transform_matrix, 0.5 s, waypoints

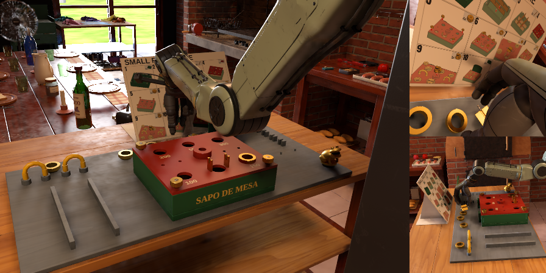R 783 77 92, -1 -1 -100, 89 -45 -1, 58, tips 20 18 149, 31 94 150, 8 95 150, -13 48 80. Base. Camera -288 308 522, 88 -27 -39, -28 -96 3
matrix: 0.452 0.892 -0.012 0.783 0.892 -0.452 -0.006 0.077 -0.011 -0.008 -1.000 0.092; gripper: 0.058; thumb: 0.020 0.018 0.149; index: 0.031 0.094 0.150; middle: 0.008 0.095 0.150; ring: -0.013 0.048 0.080
base: 0.000 0.000 0.000

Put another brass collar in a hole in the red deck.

matrix: 0.444 0.896 -0.002 0.789 0.896 -0.444 0.000 0.083 -0.001 -0.002 -1.000 0.058; thumb: 0.020 0.017 0.148; index: 0.030 0.095 0.149
